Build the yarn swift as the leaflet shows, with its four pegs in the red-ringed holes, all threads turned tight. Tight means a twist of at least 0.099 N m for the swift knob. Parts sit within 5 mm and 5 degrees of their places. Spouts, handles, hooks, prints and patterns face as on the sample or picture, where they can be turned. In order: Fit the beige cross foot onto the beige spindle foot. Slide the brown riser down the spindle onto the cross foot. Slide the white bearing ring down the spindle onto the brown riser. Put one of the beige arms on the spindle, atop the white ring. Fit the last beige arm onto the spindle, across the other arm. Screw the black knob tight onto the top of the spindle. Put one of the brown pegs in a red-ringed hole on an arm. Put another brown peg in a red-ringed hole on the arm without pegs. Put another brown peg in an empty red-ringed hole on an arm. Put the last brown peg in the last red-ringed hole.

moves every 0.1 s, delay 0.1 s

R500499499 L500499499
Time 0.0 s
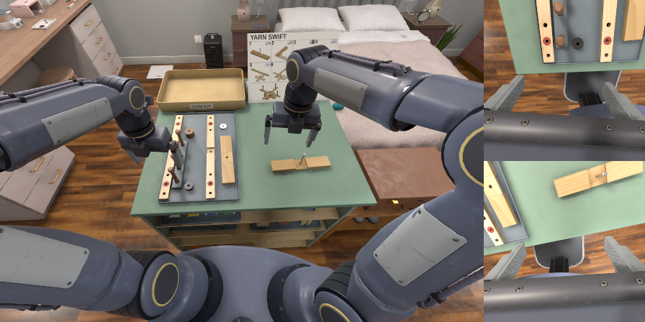C555 R532609344500600500600500492110e561529274 L439616331500600500600500491110e422529260

B502496498
B506485492
B512470484
B516457478
B519449474
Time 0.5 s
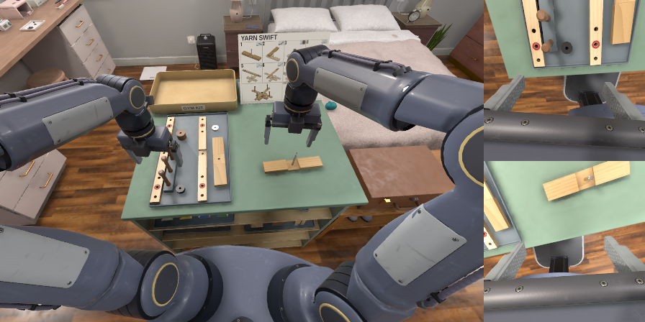C555 R532609344500600500600500492110e558529274 L440616331500600500600500491110e419529258

R502500499 B520447473
B519450474
B515459479
L499500498 B510472486
B504488493
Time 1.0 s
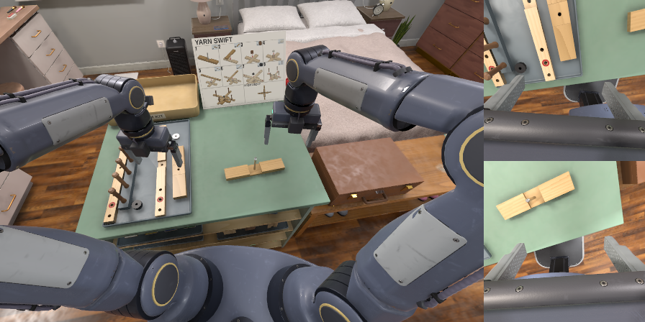C555 R531609343500600500600500492110e559529273 L439615331499600500600501491110e420529259

hold
hold
hold
hold
hold
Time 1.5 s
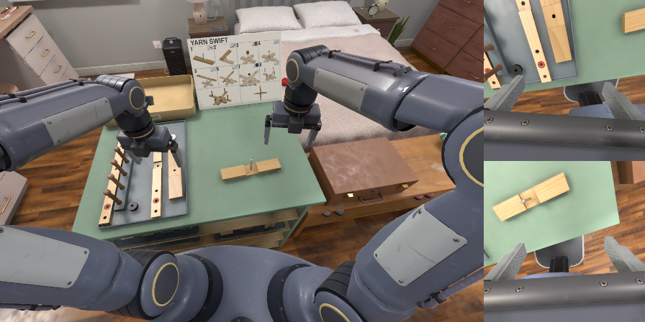C555 R532609344500600500600500492110e561529274 L439616331500600500600500491110e422529260

hold
hold
R507499495500501500500 L499504503500499500460
R515499491 L498510509500497500460
R528500484500503500500 L495520518500495500460
R538500478500504500500 L493529526500493500500
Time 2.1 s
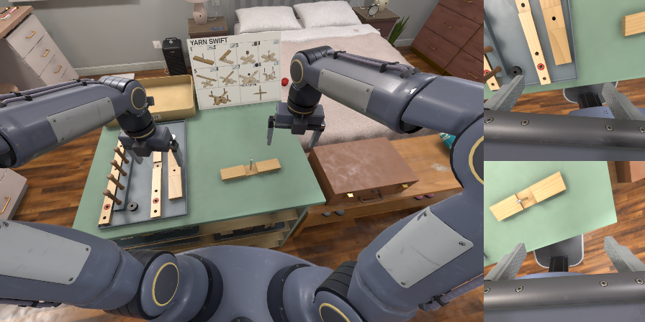C555 R536609341500600500600500491110e564528270 L439619334500600500600500494102e422529266

R546500473500505500500 L491536532500491500472
R550499471500506500500 L490539535501490500500
R550499471500506500500 L489539535501490500500
R550499471500506500500 L489539535501491501500
R549500471500505499500 L490537533501491501500
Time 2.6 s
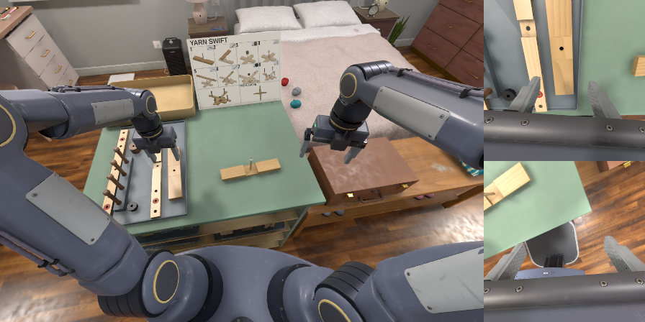C555 R560609328499600500598501481110e577528252 L433639352500600499599500511067e424536291

R550500471500505499500 L492533530501492500500
R550499471499505500500 L494524522501494500500
R551499471499506500500 L496515514501496500500
R550499471500506499500 L498506506
R550499471500506499500
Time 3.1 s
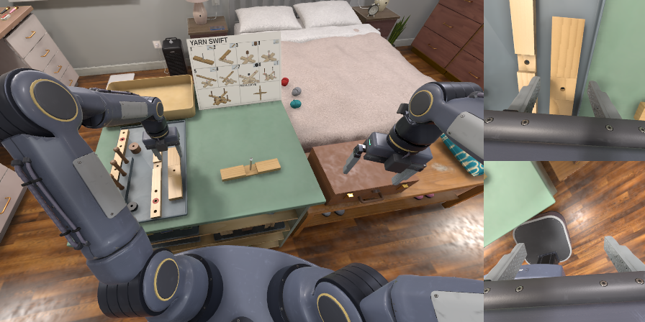C555 R587609313500600500596500471110e582531235 L430652364500600500598500522067e424544304

R547499473500505500500
R542500476500504500500
R531500482500503499500
R521499488500503499500
R509499494
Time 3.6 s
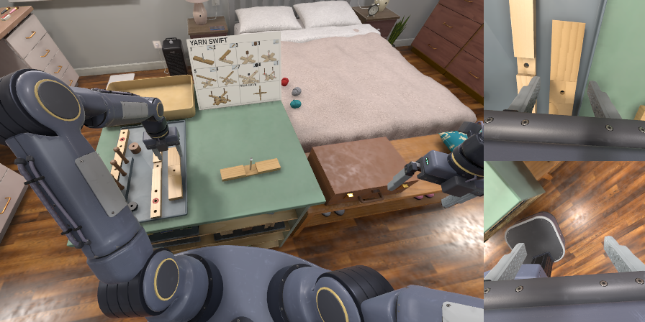C555 R609609301500600500593500463110e581532229 L430652364500600500598500522067e424544304

hold
hold
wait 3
R500499498 L500499498
hold
hold
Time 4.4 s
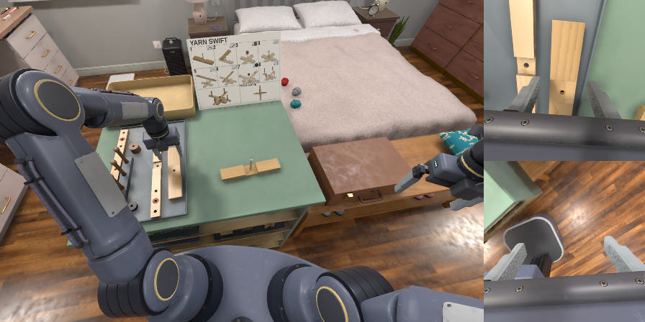C555 R609608300500600500593500463110e581532229 L430652364500600500598500522067e424543304

hold
L499505500
L499512500
L499521500
L500526500
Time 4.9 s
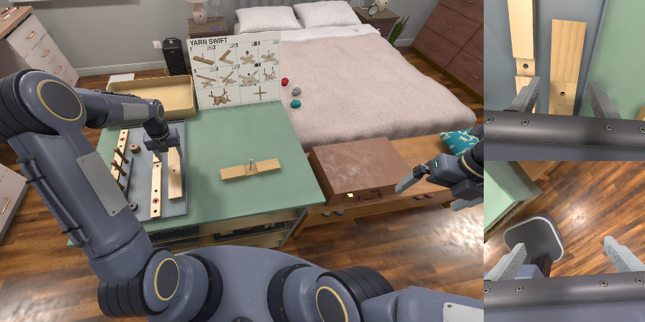C555 R609608300500600500593500463110e581532229 L430656364500600500598500522067e424546306

L500523500
L500515499
R499499499 L499507499
L499502499
hold
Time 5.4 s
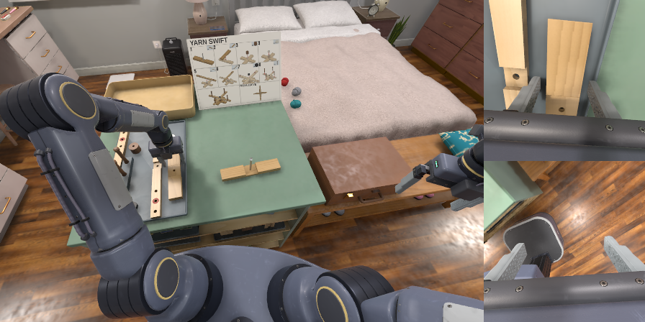C555 R609608300500600500593500462110e581532229 L430665364500600500598500522067e424549310

L500499499500500500460
L500499499500500500460
L500499500500500500460
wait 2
L500500499500500500460
L500500499500500500490
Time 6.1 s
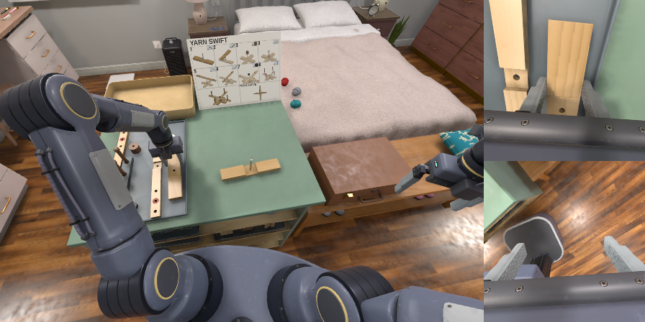C555 R609608300500600500593500463110e581532229 L430665364500600500598500522048e424549310

L500500499500500500490
L500500499500500500490
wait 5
L500493499
L502485499
L513475500
L526470500
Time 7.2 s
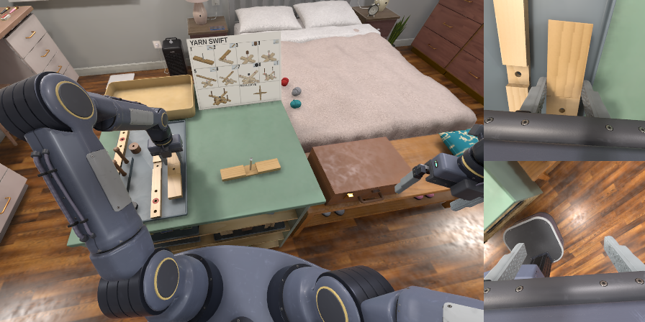C555 R609608300500600500593500463110e582532228 L432659364500600500598500522047e425546308

L541473501
L551481501500499500500
L556485502
L555485502
L556485502
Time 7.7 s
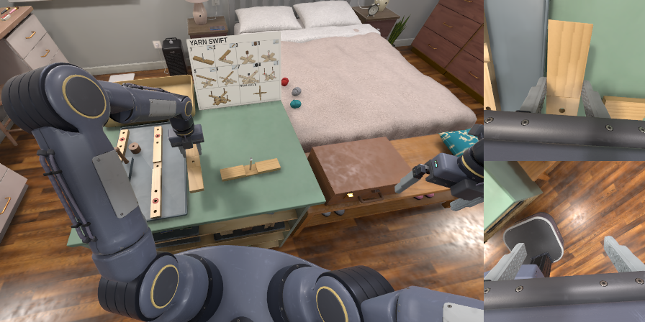C555 R609608300500600500593500463110e581532229 L460648366500600500597500523047e436542307

L555485501
L554486501
L555485501
L554485501
L553486502
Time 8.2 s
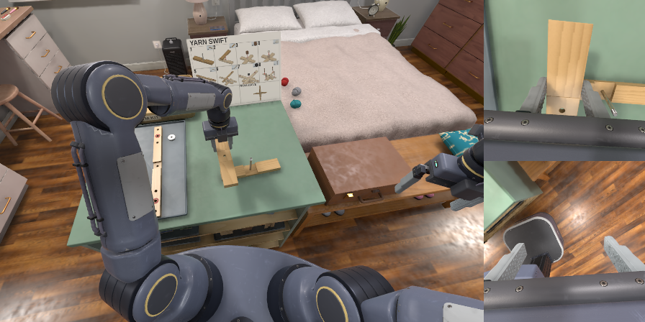C555 R609608300500600500593500463110e581532228 L486642366500600500597500523047e451543309

L551491501
L544497501
L527505500e515510509
L510510500
L500508500
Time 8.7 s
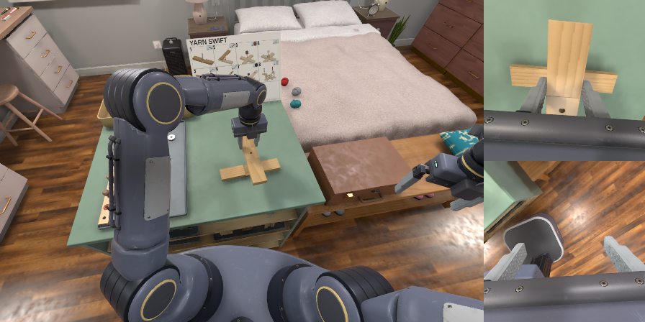C555 R609608300500600500593500463110e581532228 L505642367500600500597500523047e461547313

hold
L499499499
L499499499500499500500
hold
hold
hold
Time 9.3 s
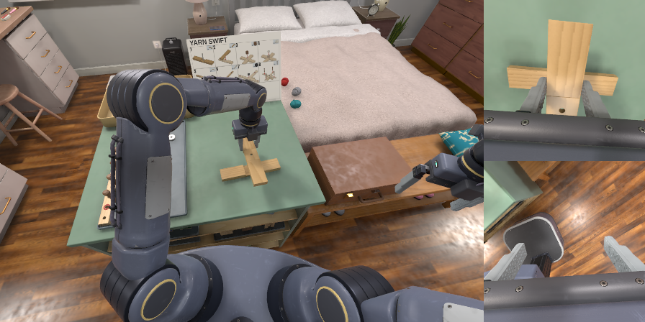C555 R609608300500600500593500463110e581532228 L505643367500600500597500523047e461547313

hold
hold
L498499499
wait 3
L500500499
L500502499500501500500
L500503499
L499503499
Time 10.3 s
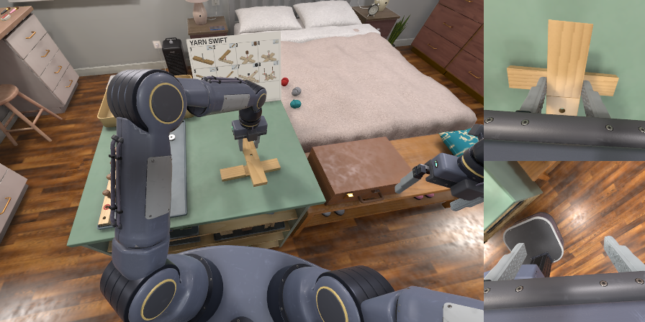C555 R609608300500600500593500463110e581532228 L505644367500600500597500523047e461547314

L499503499
L499504499
L499504499
L499504499
L499504499
